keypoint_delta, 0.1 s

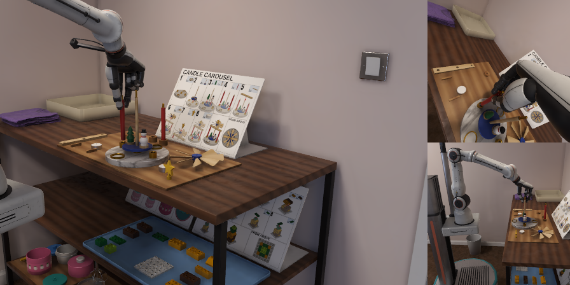R -303 272 1462, 1 100 5, 15 -5 99, 4, tips 22 52 176, 33 75 178, 9 80 178, -14 61 79, -31 59 72. Base. Camera 456, 1 27 96, 100 -3 0

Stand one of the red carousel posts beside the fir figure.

R501503500501499504500499495t501514496i498493497m499492496r500500500l501500500 B500500500
